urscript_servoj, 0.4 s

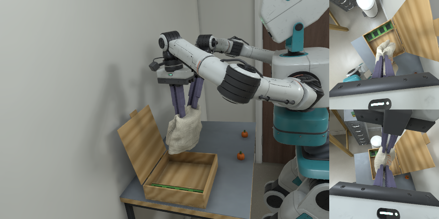R joints 111 -9 -81 70 -76 69 8, 422 251 294, 13 53 -84, 96 -26 -1, 8. L joints 125 55 -99 90 -69 110 112, 443 330 289, -1 0 -100, 96 -27 -1, 7. Torso joints 308. Base. Camera 120 1075 609, 43 -83 -34, -90 -41 -14
servoj([1.9377, -0.1602, -1.4158, 1.2215, -1.3269, 1.2062, 0.1476]) # right
rq_move(239) # right
servoj([2.1856, 0.9586, -1.7355, 1.5693, -1.2019, 1.9193, 1.9486]) # left
rq_move(241) # left
set_torso([0.308])
set_base([0.000, 0.000, 0.0000])

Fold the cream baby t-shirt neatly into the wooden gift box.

servoj([2.0185, -0.1303, -1.4648, 1.3330, -1.3716, 1.1935, 0.4991]) # right
rq_move(241) # right
servoj([2.2308, 0.8539, -1.8307, 1.5052, -1.1536, 1.8799, 1.7063]) # left
rq_move(240) # left
set_base([0.000, 0.000, -0.0001])
